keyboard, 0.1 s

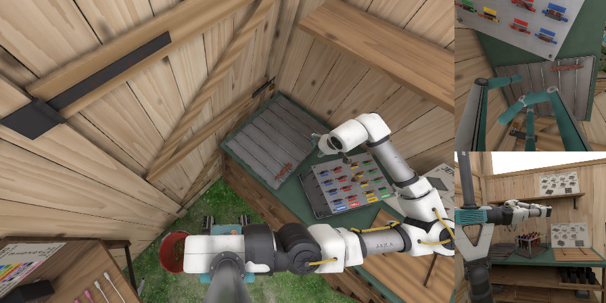R 406 795 371, 16 94 29, -98 17 -4, 52, tips 0 -27 199, -38 -22 122, -23 13 200. Base. Camera 1034, -1 91 42, 100 1 0

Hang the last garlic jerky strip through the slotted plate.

> a20 f4 w8 e3
